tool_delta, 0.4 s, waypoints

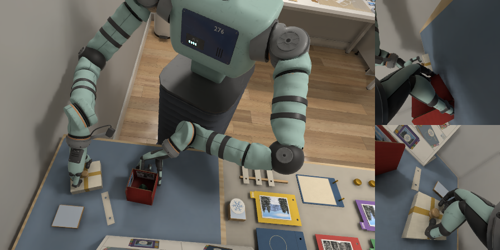R -231 697 292, 0 100 0, -18 0 -98, 22, tips 14 15 90, 14 64 91, 5 36 62. L -42 715 297, -17 62 -77, 98 1 -21, 54, tips 10 4 105, 13 -88 104, 6 -38 53. Base. Camera 1528, 10 80 59, 99 -13 0

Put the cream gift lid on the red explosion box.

R500500502500500500495t500504500i500495500m500501499 L501501502500500500485t502481502i501517504m500500500 B500500500
